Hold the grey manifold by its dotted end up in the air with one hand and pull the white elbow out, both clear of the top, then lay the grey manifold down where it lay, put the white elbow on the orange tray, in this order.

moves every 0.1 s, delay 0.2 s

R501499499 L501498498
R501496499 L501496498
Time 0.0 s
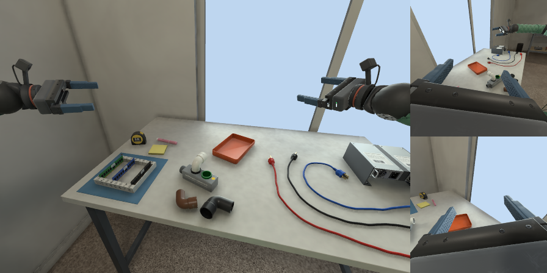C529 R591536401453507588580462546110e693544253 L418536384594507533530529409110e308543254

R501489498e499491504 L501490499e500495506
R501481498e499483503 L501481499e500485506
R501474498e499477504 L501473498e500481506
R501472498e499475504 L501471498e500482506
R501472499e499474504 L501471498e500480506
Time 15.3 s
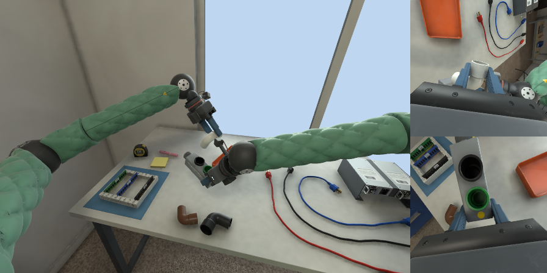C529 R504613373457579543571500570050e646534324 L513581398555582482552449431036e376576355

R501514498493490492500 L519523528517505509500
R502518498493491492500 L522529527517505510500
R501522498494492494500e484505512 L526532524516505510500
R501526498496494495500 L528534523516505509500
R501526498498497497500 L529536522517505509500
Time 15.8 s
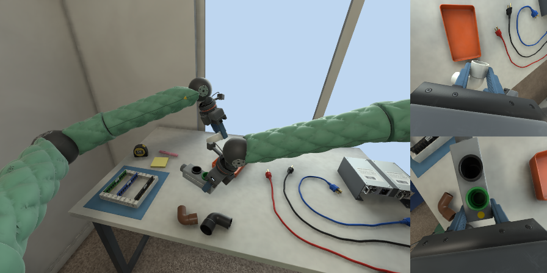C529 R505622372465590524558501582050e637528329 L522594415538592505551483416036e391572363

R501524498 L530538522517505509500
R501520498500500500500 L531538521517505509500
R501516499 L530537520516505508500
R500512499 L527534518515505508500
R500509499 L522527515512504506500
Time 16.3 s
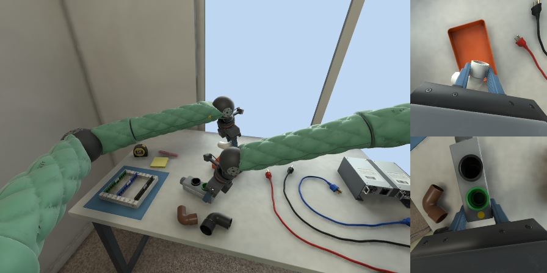C529 R505635372467592520554501584050e635534332 L537613427525593528543515411036e407574368

R499505499 L514516508508502504500
hold
R499500498
hold
hold
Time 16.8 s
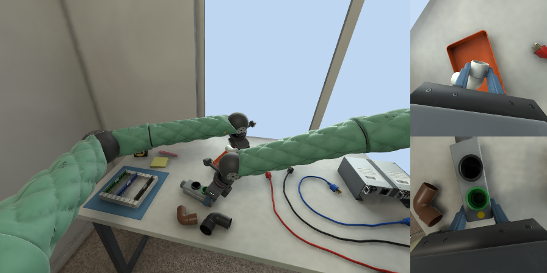C529 R505639372467592520554501584050e634536332 L545623433519590540537531412036e414576370

hold
R500500499 L499499499
L498499499
hold
hold
hold
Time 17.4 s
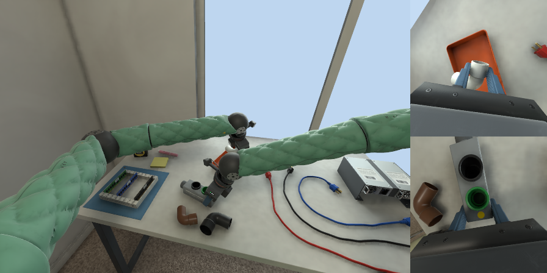C529 R505639372467592520554501584050e634536332 L544623433519590540537531412036e414576370

R499500499500500500518
hold
hold
hold
R502493497e501498499 L500501499
R505484495e506493495 L500507499
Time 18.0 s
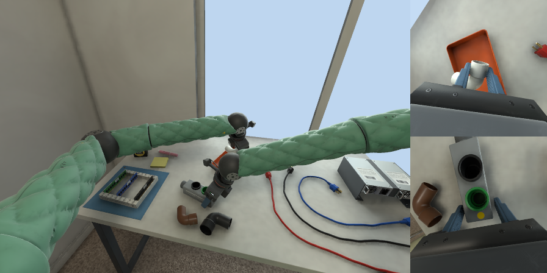C529 R505639372467592520554501584068e634536332 L544623433519590540537531412036e414576370

R509473493e511486490 L500512499
R513465491e514483486 L500513500
R517461488e520481481 L500513500501500499500
R523461483e525483476 L499512499
R528467478e530487472 L499511498
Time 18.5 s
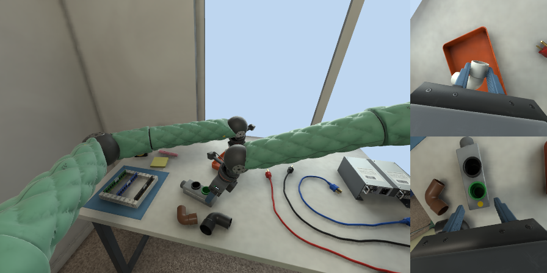C529 R510626369467592520554501584068e641527326 L544629433520589540538531413036e414579369

R532472475e534490468 L500509499
R533478474e533495467 L500508499
R532481475e532498467 L500506499
R528485477e527500471 L499505499
R522488481e521501476 L499505500
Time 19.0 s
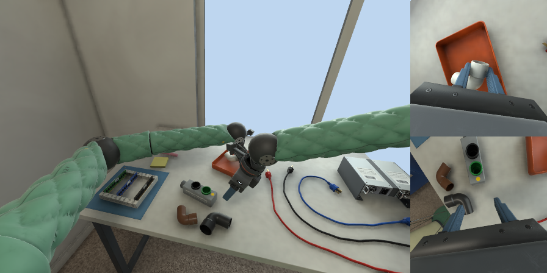C529 R526612357467592521554501584068e657520308 L544634433520589540538531413036e414582369

R514492488e513502485
R505496494 L499501499
hold
hold
hold
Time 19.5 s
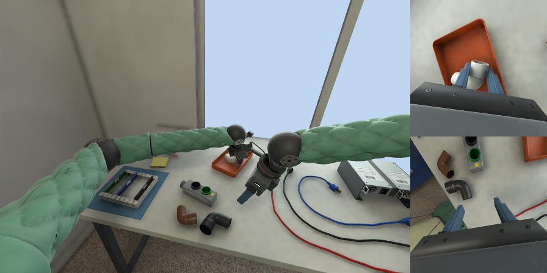C529 R533609352467592520554501584068e664520300 L544636433520589541537531413036e414583369

hold
hold
R497499500
hold
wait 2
L499499499499500500512
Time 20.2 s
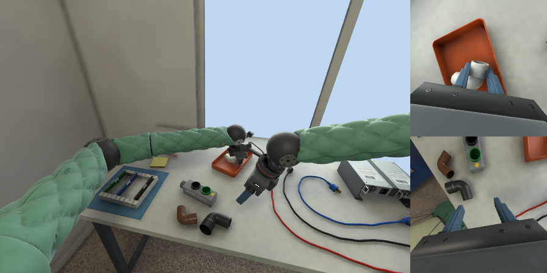C529 R532609352467592520554501584068e663520301 L544636433520589541537532413036e414583369

hold
hold
hold
L499496499
L498487497
L497476494
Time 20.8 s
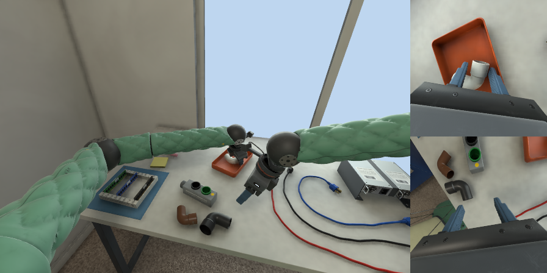C529 R532609352467592520554501584068e663520301 L544636433520590540537531413048e414583369

L494465491
L491459488e492482501
L486457483e487480500
L481459478
L477464476
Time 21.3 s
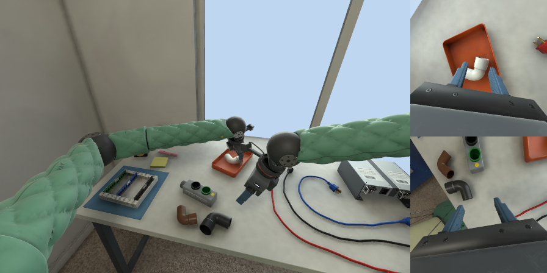C529 R533609352467592520554501584068e663520301 L542622429520589540537531413048e409574369

L476468476
L478476479
L483483484
L491489491
hold
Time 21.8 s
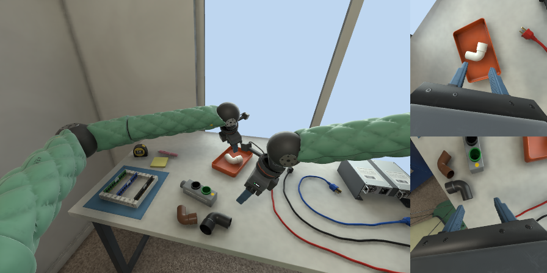C529 R533609352467592520554501584068e664520301 L532607419520589540537531413048e399568367

hold
hold
hold
hold
hold
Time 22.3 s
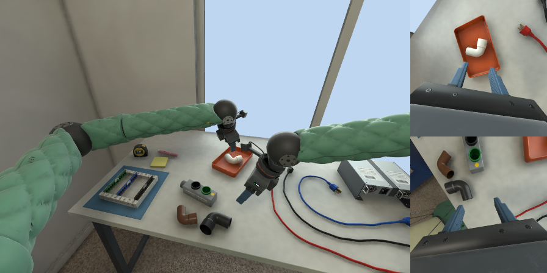C529 R533609352467592520554501584068e664520301 L530604417520590540537531412048e396567366

hold
hold
hold
hold
hold
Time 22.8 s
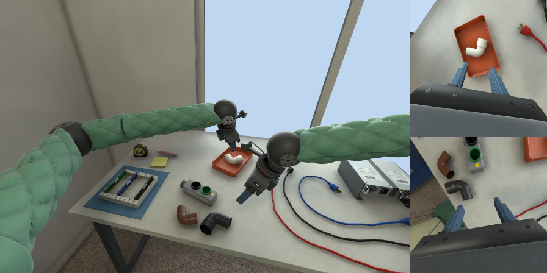C529 R533609352467592520554501584068e664520301 L530604417520590540537531412048e396567366

hold
hold
hold
hold
hold
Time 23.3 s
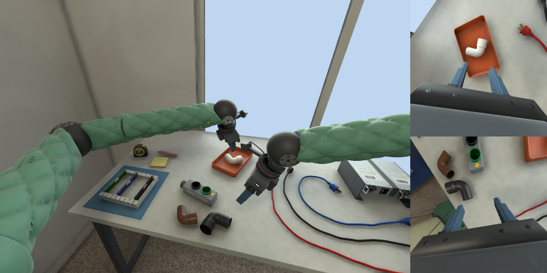C529 R533609352467592520554501584068e664520301 L530604417520590540537531412048e396567366

done
